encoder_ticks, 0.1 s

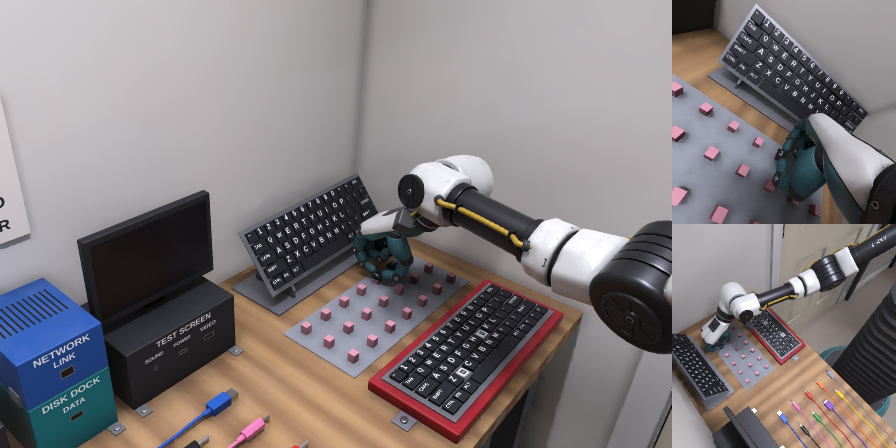R joints 35 28 53 32 -54 -14, 579 -494 811, 0 0 -100, 100 -9 0, 5, tips 17 32 106, 18 59 108, 6 43 74, -10 40 66, -21 39 59. Torso joints 377. Base. Camera 202 226 1360, 47 -73 -49, -82 -56 5
2450,2371,2646,2407,1435,1887,5,17,32,106,18,59,108,6,43,74,-10,40,66,-21,39,59,377,0,0,2048

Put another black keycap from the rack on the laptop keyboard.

2447,2373,2656,2407,1428,1892,2,18,34,105,19,57,107,6,43,71,-10,40,63,-21,39,56,377,0,0,2048
